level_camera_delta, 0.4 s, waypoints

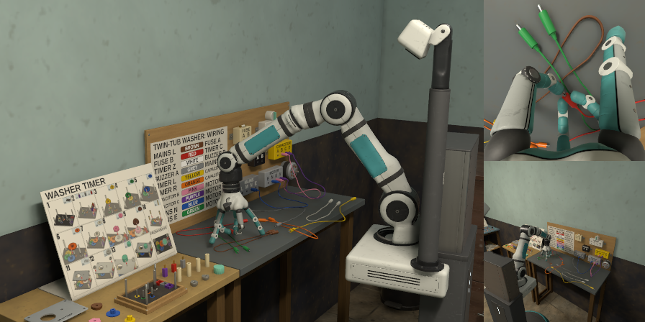R -26 697 1928, 5 99 -9, -45 11 89, 17, tips 0 -15 130, 95 -31 143, 12 13 131, -12 12 131, -92 -30 144. Base. Camera 721, 0 22 97, 100 0 0

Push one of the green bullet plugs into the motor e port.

R490511492500515500496t500500500i504499497m497499499r503500499l500500500 B500500500
